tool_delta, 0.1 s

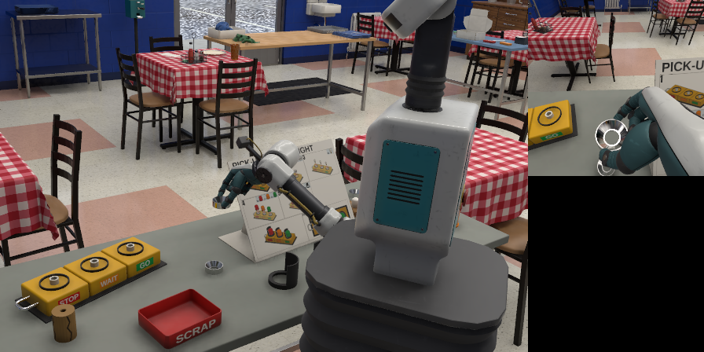R -84 638 1440, -57 81 -15, -26 0 97, 29, tips 15 15 124, 14 74 125, 6 45 63, -10 42 56, -22 42 51. Base. Camera 854, 2 37 93, 100 -4 0

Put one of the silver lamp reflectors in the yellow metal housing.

R512497510500498500485t501515498i502485497m500500500r500500500l501499501 B530531548
